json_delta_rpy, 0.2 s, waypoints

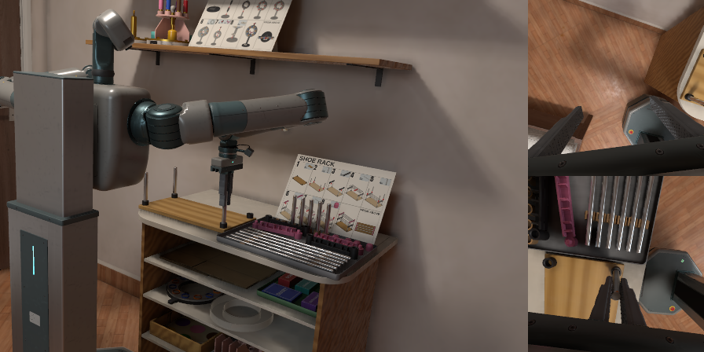R 428 -212 122, 0 -1 -100, -100 5 0, 15. L 419 481 260, 0 0 -100, 39 -92 0, 128. Base. Camera -956 -1132 602, 85 47 -22, 50 -86 8

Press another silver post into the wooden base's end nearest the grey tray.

{"right": {"position": {"x": -0.1, "y": 0.2, "z": -8.6}, "rotation": {"roll": 0.6, "pitch": -0.2, "yaw": 0.0}, "grip": 0.28}, "left": {"position": {"x": -0.2, "y": 0.0, "z": -0.3}}, "base": {"forward": 0.0, "left": -0.3, "turn_left": 0.0}}
